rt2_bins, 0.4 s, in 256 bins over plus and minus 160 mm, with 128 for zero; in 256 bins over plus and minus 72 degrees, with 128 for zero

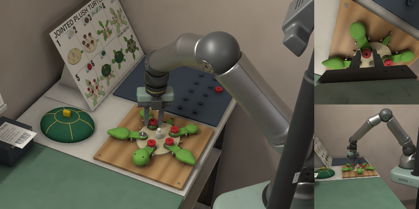R 483 237 36, 0 0 -100, -25 -97 0, 33. Base. Camera -707 787 1104, 72 -34 -61, -38 -92 6

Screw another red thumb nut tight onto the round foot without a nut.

0 128 128 128 128 128 214 179 128 128 128
